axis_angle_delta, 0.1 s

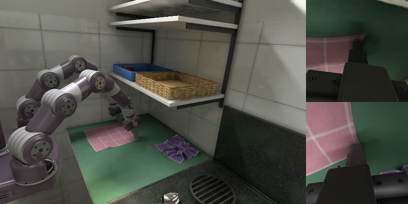R 567 22 860, 30 0 -95, 95 3 30, 0. L 560 248 858, 28 1 -96, 96 2 28, 0. Base. Camera 100 -836 1415, 53 79 -33, 84 -54 6

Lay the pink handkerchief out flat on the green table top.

right position: -2.3 -0.2 2.0; rotation: 0.01 1.00 0.00 3.4; gripper: 1.5
left position: -2.4 -0.1 1.9; rotation: 0.00 1.00 -0.10 3.1; gripper: 1.5
base: 0.0 0.0 0.0
